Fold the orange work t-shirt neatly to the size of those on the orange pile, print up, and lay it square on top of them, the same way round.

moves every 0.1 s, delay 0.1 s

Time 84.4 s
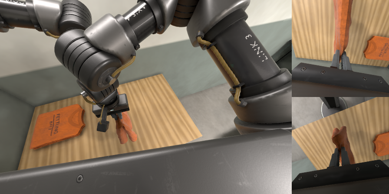C556 R471601294500600500404500473008e521509323 L451601340500600500404500474008e401511311 E492556

R519500511500493500500 L507500504500493500500
R522499513500491500500 L508500505500491500500
R525499515500490500500 L510499506500490500500
R528499516500488499500 L511499506500489500500
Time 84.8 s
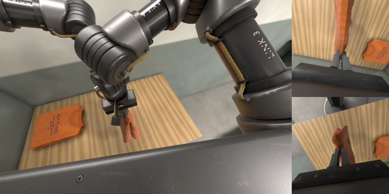C556 R479601299500600500407500462008e530508327 L454601342500600500407500463008e404512313 E492556

R530499518500487499500 L512499506501487500500
R531499519500487500500 L513499505501486500500e514497503
R531499519500487500500 L514499504500487500500e517492502
R531499519500487500500 L514499504500487500500e516494502
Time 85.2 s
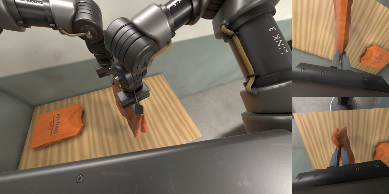C556 R491601306500600500416500446008e545508331 L459601344500600500415500447008e410511314 E492556

R530499520500487500500 L515499503500487500500
R529500520500487500500 L515499502500487500500
R529499520501487499500e534497502 L515499502500487500500
R530499520501487499500e534497500 L515500501500487500500
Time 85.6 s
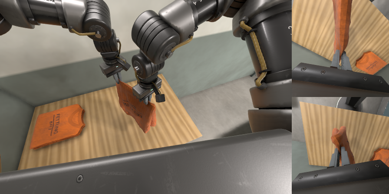C556 R502601314500600499426499433008e556508333 L464601345500600500425500434008e414511315 E492556

R529499519500487500500e535500500 L516499500500486500500
R529499519500487500500e534502499 L517499499500486500500
R528499519500487500500e532502498 L518499499500487500500
R528499519500487500500e531502497 L519500498500487500500e517498502
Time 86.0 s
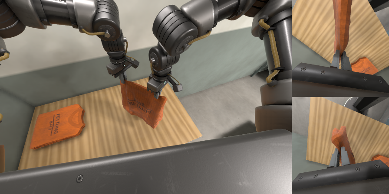C556 R514601322500600500440500420008e570508333 L471601345500600500440500420008e420512317 E492556

R528499519500487500500e531502496 L519499497500487500500e520493500
R527499518500487500500 L520499497499487500500e520496500
R526499517499487500500 L520499496498487500500
R525499516499487500500 L520499496497488500500
